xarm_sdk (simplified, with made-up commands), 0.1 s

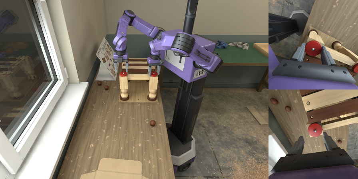R 448 -173 280, 0 0 -100, -83 56 0, 66. L 243 -65 246, 0 2 -100, 96 -27 0, 53. Base. Camera 893 802 897, -39 -70 -60, -87 49 0
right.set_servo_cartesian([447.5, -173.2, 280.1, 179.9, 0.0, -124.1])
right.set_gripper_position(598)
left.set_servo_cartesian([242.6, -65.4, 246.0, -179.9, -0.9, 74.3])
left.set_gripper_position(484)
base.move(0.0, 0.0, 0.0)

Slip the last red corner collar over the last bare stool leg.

right.set_servo_cartesian([447.4, -173.2, 280.2, 179.9, 0.0, -124.1])
left.set_servo_cartesian([242.6, -65.5, 244.1, -180.0, -0.9, 74.3])
left.set_gripper_position(362)
